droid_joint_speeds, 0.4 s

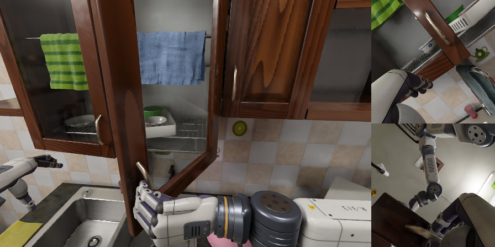R joints 92 40 -88 133 11 -7 -8, 388 111 1383, 64 77 0, -77 64 0, 0, tips 15 41 124, 20 49 125, 5 46 123, -12 48 121, -28 55 109. L joints -10 59 41 129 59 -66 18, 480 436 1308, 50 0 -87, -87 0 -50, 96, tips 15 12 123, 21 -106 124, 4 -106 125, -13 -107 122, -28 -104 102. Torso joints 881. Base. Head 6 21. Camera 143 10 1633, 93 9 -35, 10 -100 0

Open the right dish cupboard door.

[0.32, 0.80, -0.35, 0.07, -0.08, 1.19, 0.11, 1.00, 0.000, 0.000, 0.000, 0.000, 0.000, 0.000, 0.000, 0.000, 0.000, 0.000, 0.000, 0.000, 0.000, 0.000, 0.000, 0.00, 0.00, 0.00, -0.01, 0.00, 0.00, -0.01, 0.00, 0.000, 0.000, 0.000, 0.000, 0.000, 0.000, 0.000, 0.000, 0.000, 0.000, 0.000, 0.000, 0.000, 0.000, 0.000, 0.000, 0.000, 0.000, 0.000, 0.00, 0.00]
